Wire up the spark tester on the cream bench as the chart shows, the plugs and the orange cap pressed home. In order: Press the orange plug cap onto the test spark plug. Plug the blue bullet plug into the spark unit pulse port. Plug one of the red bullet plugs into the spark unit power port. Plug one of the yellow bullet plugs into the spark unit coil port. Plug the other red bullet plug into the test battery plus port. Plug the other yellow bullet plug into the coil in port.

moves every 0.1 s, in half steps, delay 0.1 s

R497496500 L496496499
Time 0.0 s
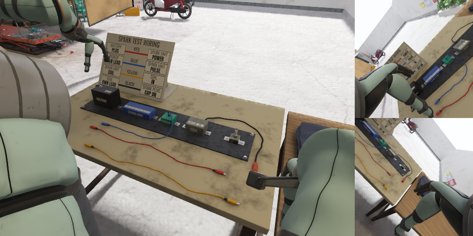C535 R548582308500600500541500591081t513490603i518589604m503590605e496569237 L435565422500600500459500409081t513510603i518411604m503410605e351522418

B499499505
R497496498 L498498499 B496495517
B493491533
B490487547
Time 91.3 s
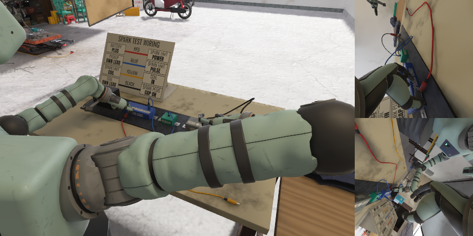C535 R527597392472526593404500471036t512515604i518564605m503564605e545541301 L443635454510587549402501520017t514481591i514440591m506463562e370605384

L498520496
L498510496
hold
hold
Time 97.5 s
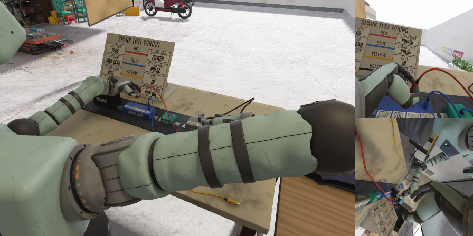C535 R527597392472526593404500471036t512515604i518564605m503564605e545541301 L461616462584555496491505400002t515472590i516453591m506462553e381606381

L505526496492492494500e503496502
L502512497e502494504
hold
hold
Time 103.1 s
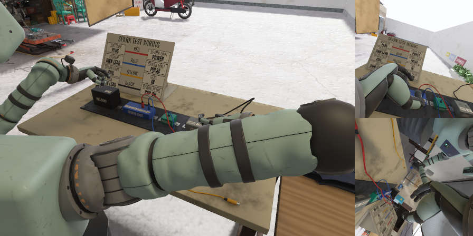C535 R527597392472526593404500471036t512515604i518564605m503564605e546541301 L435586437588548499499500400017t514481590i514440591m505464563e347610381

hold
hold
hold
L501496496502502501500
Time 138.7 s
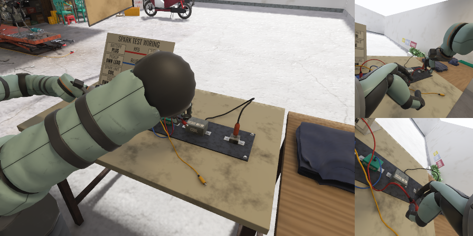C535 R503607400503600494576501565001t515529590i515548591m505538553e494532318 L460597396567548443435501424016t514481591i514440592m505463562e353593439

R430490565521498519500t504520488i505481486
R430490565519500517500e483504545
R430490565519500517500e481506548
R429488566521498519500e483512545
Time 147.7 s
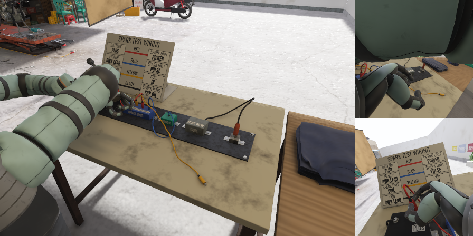C535 R421605481440554560572502570002t516529590i517547591m505538553e451560371 L460597397567548443435501424016t514481591i514440592m505463562e353593439

hold
hold
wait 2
Re492496501
Re486490502
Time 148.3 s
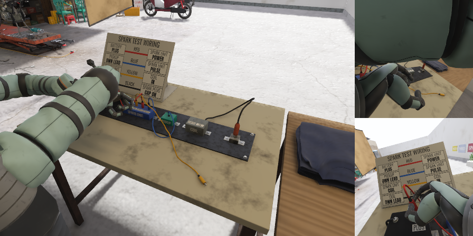C535 R421606481440553560572502570002t516529590i517547591m505538553e451560371 L460597397567548443435501424016t514481591i514440592m505463562e353593439

R499498494
R499500494
R499502494
hold
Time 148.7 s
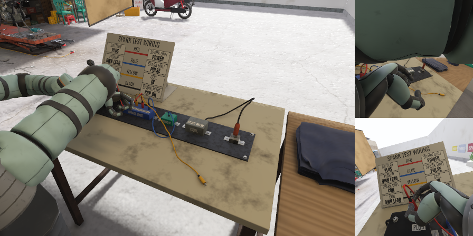C535 R421606481440553560572502570002t516529590i517547591m505538553e450559371 L460597397567548443435501424016t514481591i514440592m505463562e353593439

hold
hold
R499490494
R501484496e501498498
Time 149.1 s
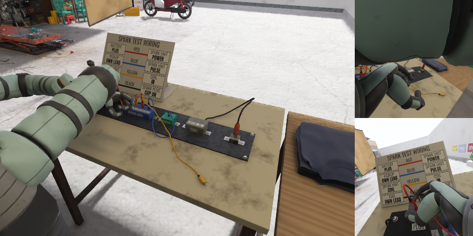C535 R421606481440553560572502570002t516529590i517547591m505538553e450559371 L460597397567548443435501424016t514481591i514440592m505463562e353593439

R501484496e504502498
R502484494e503498500
hold
hold
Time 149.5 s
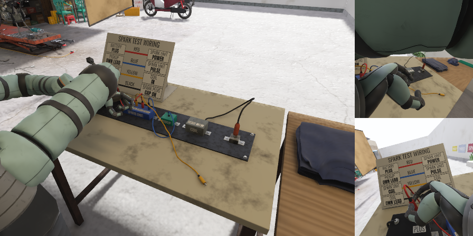C535 R421603481440553560572502570002t516529590i517547591m505538553e451558371 L460597397567548443435501424016t514481591i514440592m505463562e353593439

hold
L480508507505506504500
L455520519511512506500
R498496496 L439528526514518508500
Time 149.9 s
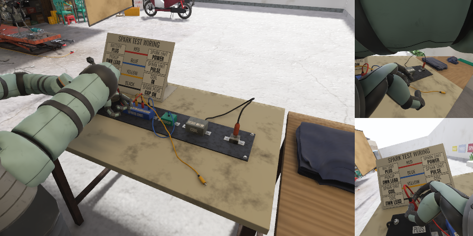C535 R422603481440553560572502570002t516529590i517547591m505538553e451558371 L455599399563552442432502427016t514481591i514440592m505463562e347592441

L428530531514522511500
L422528536517522511500
L419524536519524512500
L418520535519526515500e423410501
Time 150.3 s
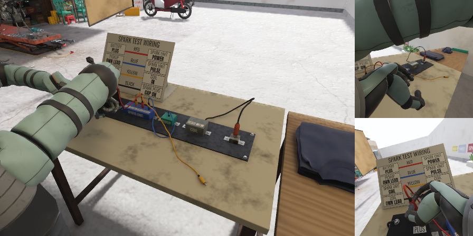C535 R421603481440553560572502570002t516529590i517547591m505538553e451558371 L440606406551562440422505438016t514481591i514440592m505463562e333585444

L416512536517526513500
L415506538517526513500
L418504538519526512500
L423502534519524512500
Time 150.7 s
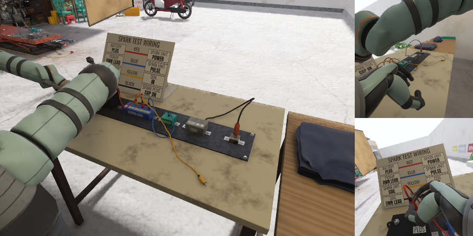C535 R421603481440553560572502570002t516529590i517547591m505538553e451558371 L421610415533574442411504455016t514481591i514440592m505463562e315566442

L428502531516522512500
L438500525514520511500
L449500521511518509500
L461500515510514507500
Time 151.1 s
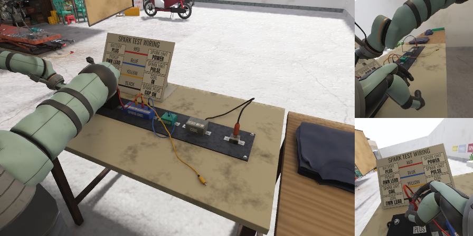C535 R421603481440553560572502570002t516529590i517547591m505538553e451558371 L404611423518583448404502471016t514481591i514440592m505463562e302561436

L471500511508510506500
L484498505
hold
hold
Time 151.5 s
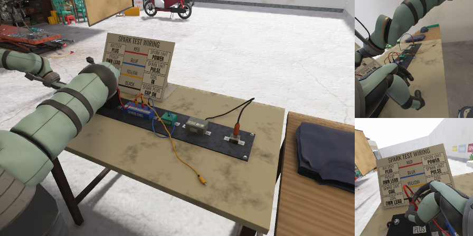C535 R421603481440553560572502570002t516529590i517547591m505538553e451558371 L399611425513585450403500475016t514481591i514440592m505463562e299560435

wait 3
L504498495
hold
hold
R498514499500500503500e502534504
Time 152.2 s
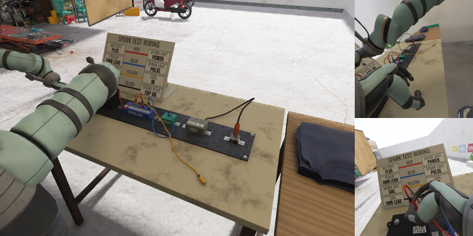C535 R421603481440553560572502570002t516529590i517547591m505538553e451558371 L400612425513585450403500475016t514481591i514440592m505463562e300560435

R498530503504500505500e502558504
R501530506505500504500t502510495i501490493e498558503 L502498497
R499524504506500502500t502510496i501490494e493550502
R500512500e494532501
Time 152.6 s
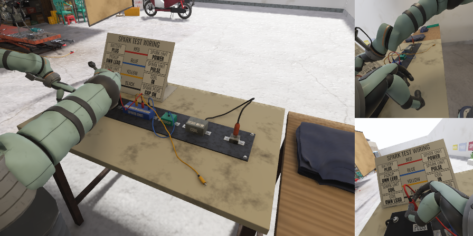C535 R421609483439551561572503570002t516528590i516547591m505538553e451569371 L400612425513585450403500475016t514481591i514440592m505463562e300560435

R501500496t501509496i502492495e496512502
Re496506502
Ri502491495
Ri501491494
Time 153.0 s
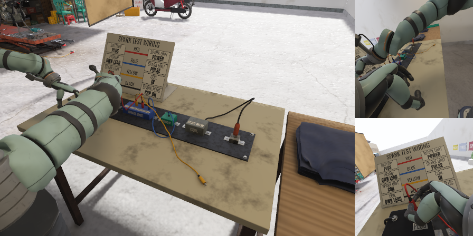C535 R421611483439550561572502570002t517528590i517547591m505538553e452570371 L400612425513585450403500475016t514481591i514440592m505463562e300560435

hold
hold
R502500494502500501500
R502502494505500504500
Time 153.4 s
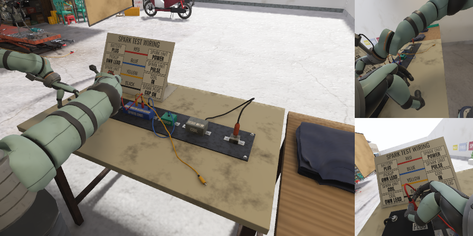C535 R421611483439550561572502570002t516528590i517547591m505538553e452571371 L400612425513585450403500475016t514481591i514440592m505463562e300560435

R502502494e505526496
R502504494e501522498
R501504496e497518500
R501504496e494516501
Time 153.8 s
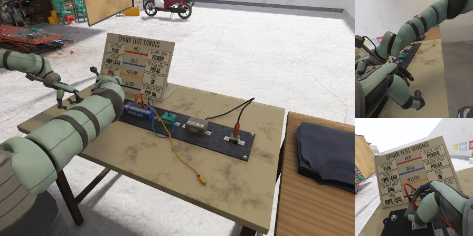C535 R421612483438548562572502570002t516528590i517547591m505538553e453575370 L400612425513585450403500475016t514481591i514440592m505463562e300560435

R501506496e496516499 L500496497
R499506494e496516499
R500502493e498512499
R502500491t501512495i501489493e501506498
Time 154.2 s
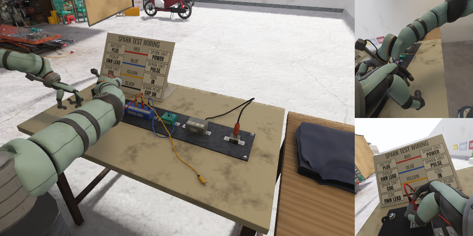C535 R421614483438548562572502570002t517528590i517547591m505538553e453577370 L400612425513585450403500475016t514481591i514440592m505463562e300560435

R503500490t501514493i501487491e504504498
R503500490t501516492i502485490
Rt502517490i504483488
Rt502519489i504481486
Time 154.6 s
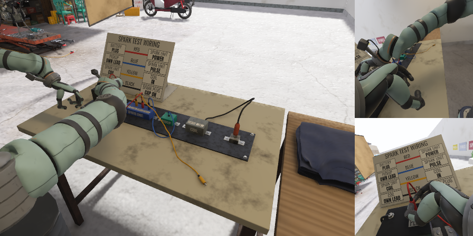C535 R422614482438548562572502570001t517529590i516548591m505538553e455578369 L400612425513585450403500475016t514481591i514440592m505463562e300560435

Rt502520488i505481485
hold
hold
R496498492
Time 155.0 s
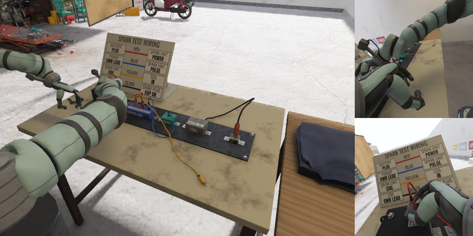C535 R422614482438548562572502570001t517530590i515548591m505538553e455578369 L400612425513585450403500475016t514481591i514440592m505463562e300560435

R495498491
hold
hold
R493504492
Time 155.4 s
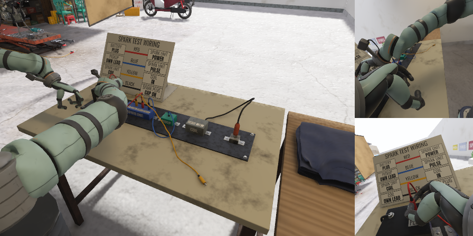C535 R422614482438548563572501570001t516530590i515548591m505538553e455578369 L400612425513585450403500475016t514481591i514440592m505463562e300560435

R493508492
R493510492
R493512492
R493516492t501518489i505480484
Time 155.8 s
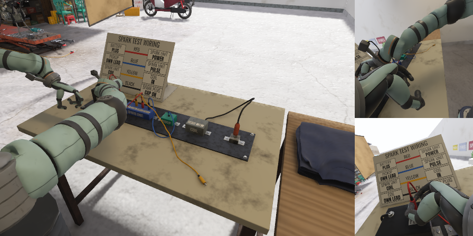C535 R422615482438548563572501570000t517531590i515549592m505538553e455579369 L400612425513585450403500475016t514481591i514440592m505463562e300560435

R495516494
R498516493
R498514493
R498514493
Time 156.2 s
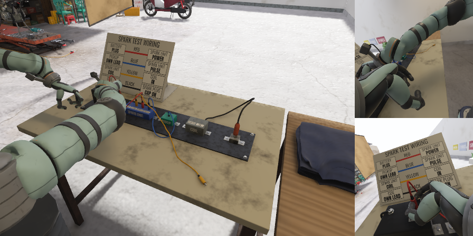C535 R421617482438547562571501570000t517532588i516549591m505538553e454580369 L400612425513585450403500475016t514481591i514440592m505463562e300560435

hold
R500502493
R502496491t500516490i504480486
Rt501515490i504483488
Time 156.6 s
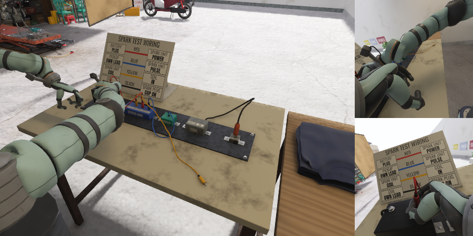C535 R420618482438548562571502570000t517536587i516544589m505538553e453581370 L399612425513585450403500475016t514481591i514440592m505463562e300560435

R507492490
Rt501516489i504482487
R506494489t501518488i504482486
Rt502518487i505481485
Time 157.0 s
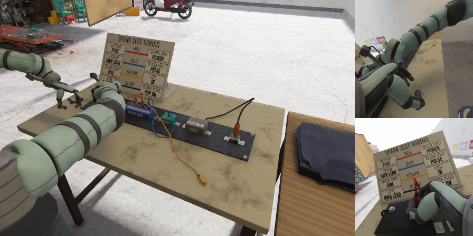C535 R420618482438548562571502570000t517535589i516543591m505538553e453581370 L400612425513585450403500475016t514481591i514440592m505463562e300560435

Rt502519486i505481484
hold
R506494492t500512491i503488490m500500502
R506492492t498497499i500504498m500499505
R503492492t497485500i498515500m500498507
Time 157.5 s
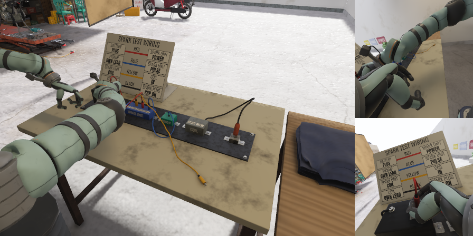C535 R420617482438548562571502570000t517536590i516544591m505538554e454581369 L400612425513585450403500475016t514481591i514440592m505463562e300560435

R503490492t497484501i498517500m500499507
Rt498486502i498516500
R501496496t499493501i499507500m500500503
Ri500501500
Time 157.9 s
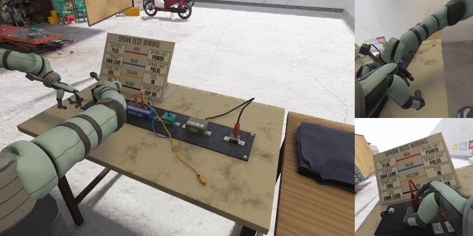C535 R421617482438548562572502570016t514520591i514561591m505536561e454580369 L400612425513585450403500475016t514481591i514440592m505463562e300560435

Ri500498500m500500501
hold
hold
hold
hold
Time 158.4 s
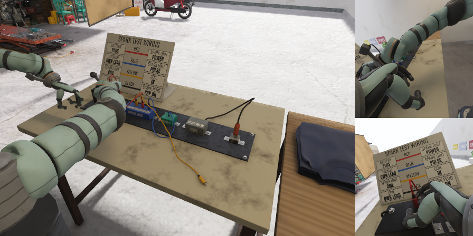C535 R421617482438548562572502570017t513519591i514560591m505536562e454581369 L400612425513585450403500475016t514481591i514440592m505463562e300560435

hold
R499494494
hold
R501496496
R502496494
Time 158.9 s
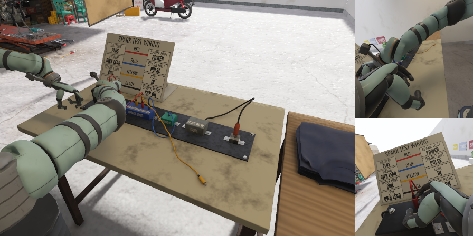C535 R421616482438548562572502570017t513519591i514560591m505536562e454580369 L400612425513585450403500475016t514481591i514440592m505463562e300560435

R509484485
R522470474
R534458463
R542448452
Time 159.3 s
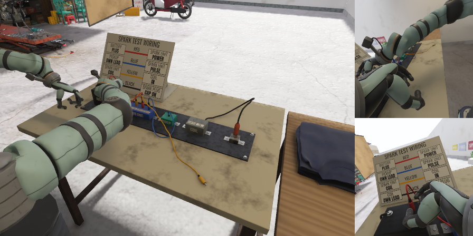C535 R424612478438548562572502570017t513519591i514560591m505536562e459579368 L400612425513585450403500475016t514481591i514440592m505463562e300560435

R548446441
R551448433
R552456426
R553462422
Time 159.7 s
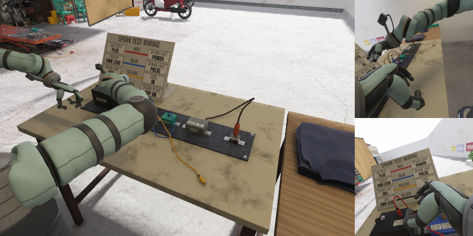C535 R436600463439548563572501569017t513519591i514560591m505536562e481572354 L400612425513585450403500475016t514481591i514440592m505463562e300560435

R552466419
R552468419e558470428
R551466421e552464426
R551466421e545468426
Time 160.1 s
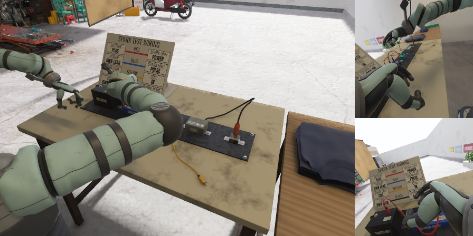C535 R446594448438547563572501569017t513519591i514560591m505536562e492568342 L400612425513585450403500475016t514481591i514440592m505463562e300560435

R550470422e539466419
R549470424
R544472433
R538476441
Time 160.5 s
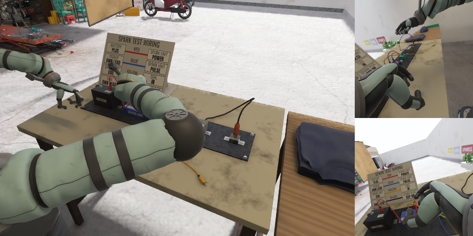C535 R458587430438547563572501569017t513519591i514560591m505536562e502559320 L400612425513585450403500475016t514481591i514440592m505463562e300560435

R529480452
R522484464
R513490480
hold
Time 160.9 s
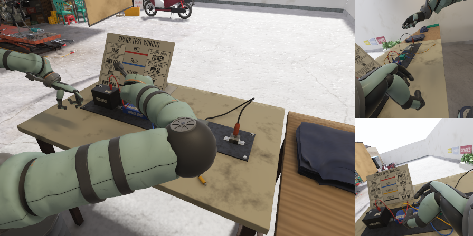C535 R463584422438548563572502570017t513519591i514560591m505536562e503556312 L400612425513585450403500475016t514481591i514440592m505463562e300560435

R500498497
hold
hold
hold
R498496499
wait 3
R502500497500500497500
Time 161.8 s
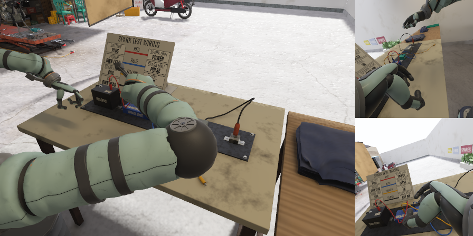C535 R463584422438548562572502570017t513519591i514560591m505536562e503556311 L400612425513585450403500475016t514481591i514440592m505463562e300560435

R516510495496506492500
R542528492486516482500
R570548481475524470500e501498496
R594566464462528461500e502508494
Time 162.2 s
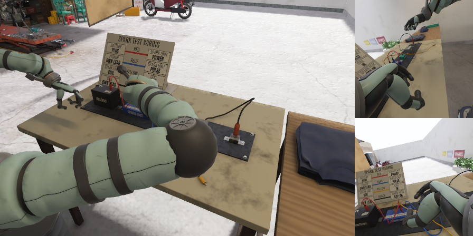C535 R471589421448558563577499564017t513519591i514560591m505536562e503555311 L400612425513585450403500475016t514481591i514440592m505463562e300560435

R611578441451530452500e503508490
R619580418438530447500e502502491
R617576394425526447500e502502491
R608562376418518449500e502504491
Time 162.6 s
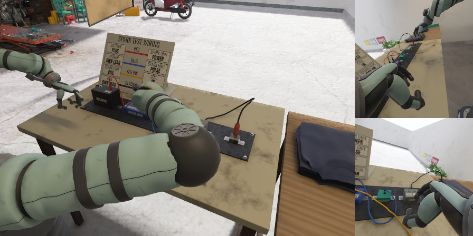C535 R497608405488592538588492548017t513519591i514560591m505536562e504556307 L400612425513585450403500475016t514481591i514440592m505463562e300560435

R592544371415512457500e501504496
R572526377417506466500e500504500
R555510393427502474500e500502500
R538502418443500482500e500506503
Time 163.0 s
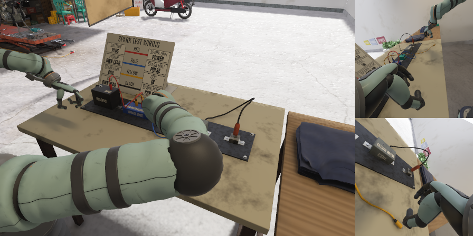C535 R517618376517596478588495546017t513519591i514560591m505536562e504556304 L400612425513585450403500475016t514481591i514440592m505463562e300560435

R523496447460500489500e500502503
R510496475478500496500e501504506
R502496491
hold
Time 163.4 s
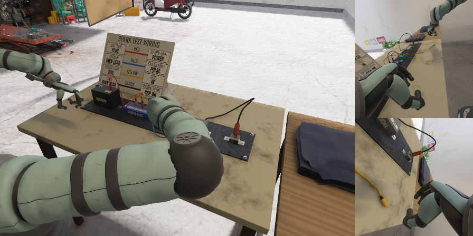C535 R521617366523587456588500547017t513519591i514560591m505536562e504557303 L400612425513585450403500475016t514481591i514440592m505463562e300560435

hold
hold
R497524498
R496550499
R498558499
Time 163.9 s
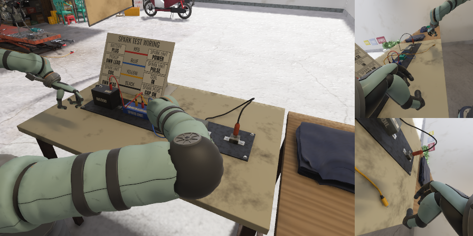C535 R521620366523587456588500547017t513519591i514560591m505536562e505558304 L400612425513585450403500475016t514481591i514440592m505463562e300560435

R500556500501500498500
R498546499
R497532498
R498516496
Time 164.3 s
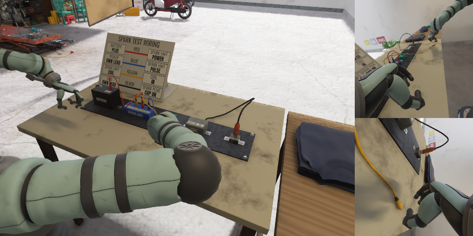C535 R521632366524586456588500547017t513519591i514560591m505536562e505565306 L400612425513585450403500475016t514481591i514440592m505463562e300560435

hold
hold
hold
R498516499
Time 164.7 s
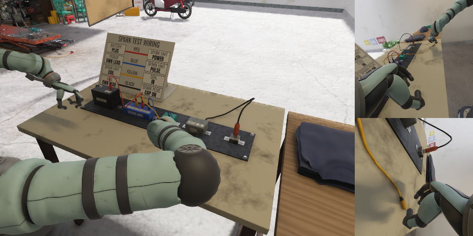C535 R521635366524586456588500547017t513519591i514560591m505536562e505566307 L400612425513585450403500475016t514481591i514440592m505463562e300560435

R500534497
R500532497
R498522499
R498510499
